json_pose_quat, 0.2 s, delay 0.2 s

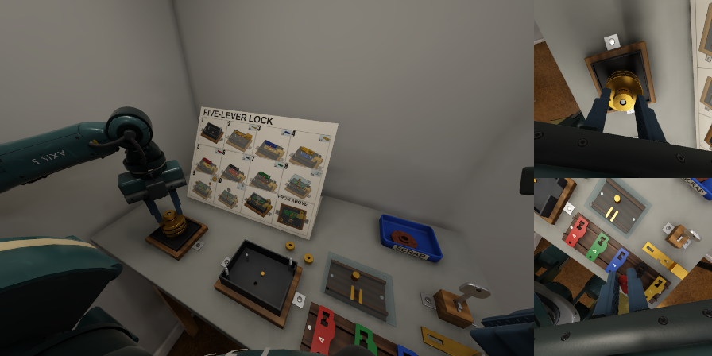R 253 -148 174, 14 14 -98, 74 -67 1, 12. L 294 378 87, 0 0 -100, 86 -50 0, 33. Base. Head 24 34. Camera 110 36 399, 75 34 -57, 41 -91 0
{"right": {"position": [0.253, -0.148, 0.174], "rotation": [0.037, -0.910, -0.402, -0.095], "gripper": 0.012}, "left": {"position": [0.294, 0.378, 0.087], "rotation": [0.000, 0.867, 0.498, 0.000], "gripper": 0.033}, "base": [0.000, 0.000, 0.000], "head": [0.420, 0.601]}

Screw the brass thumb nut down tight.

{"right": {"gripper": 0.000}, "left": {"rotation": [0.000, 0.582, 0.814, 0.000]}}
